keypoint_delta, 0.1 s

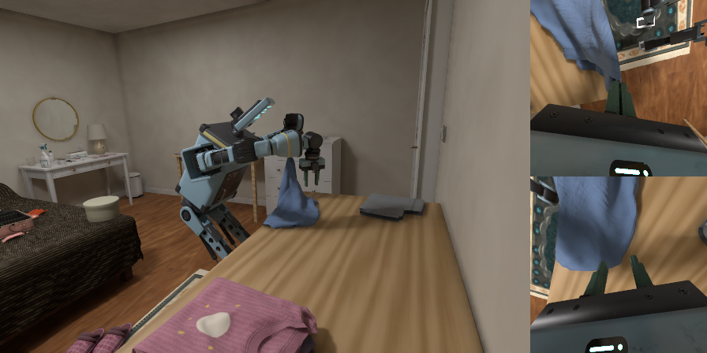R 203 366 1340, -2 99 12, 97 -1 22, 40. L 131 294 1716, -10 99 -9, -64 0 77, 2. Base. Camera 1333, -1 24 97, 100 4 0

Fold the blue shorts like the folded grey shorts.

R518515546496500486501500502 L500500500503499497497499504 B500500500
